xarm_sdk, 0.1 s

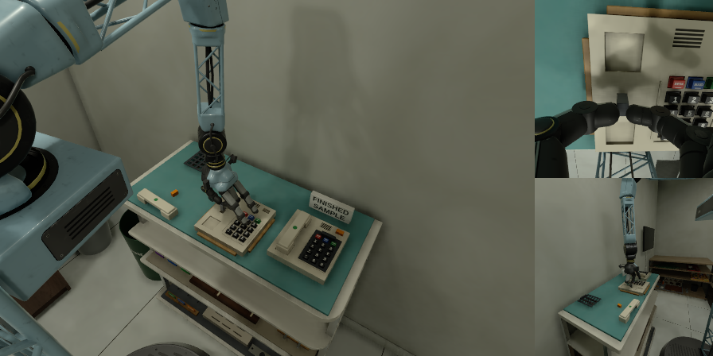R 560 -53 71, -1 -6 -100, -18 -98 6, 7, tips 0 -17 158, 30 113 166, 0 13 160, -30 114 165. Base. Camera -98 -452 896, 69 25 -68, 37 -93 3
arm.set_servo_cartesian([559.7, -53.1, 71.3, 176.6, -0.3, -10.5])
arm.set_gripper_position(37)
arm.move_thumb(0.0, -17.3, 158.1)
arm.move_index(30.3, 113.2, 166.2)
arm.move_middle(0.0, 12.6, 160.4)
arm.move_ring(-30.3, 113.6, 165.5)
base.move(0.0, 0.0, 0.0)

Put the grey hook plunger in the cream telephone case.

arm.set_servo_cartesian([557.2, -53.8, 70.1, 176.9, -0.9, -10.0])
arm.set_gripper_position(0)
arm.move_thumb(0.0, -15.3, 157.0)
arm.move_index(30.3, 113.1, 166.3)
arm.move_middle(0.0, 9.8, 159.1)
arm.move_ring(-30.3, 114.4, 165.5)
